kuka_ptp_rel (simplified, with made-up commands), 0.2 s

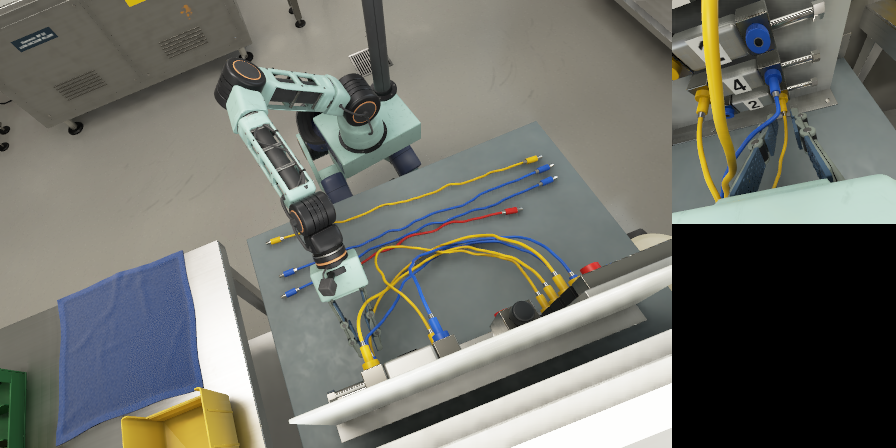R joints -89 -47 -93 100 -64 34 22, 622 -287 97, 75 -10 -65, -13 -99 0, 25. Torso joints 89. Camera 803 -270 934, -47 5 -88, 45 87 -19

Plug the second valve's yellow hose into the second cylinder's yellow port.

PTP_REL {A1 7.78, A2 -0.08, A3 7.93, A4 2.95, A5 4.62, A6 3.81, A7 -5.14}
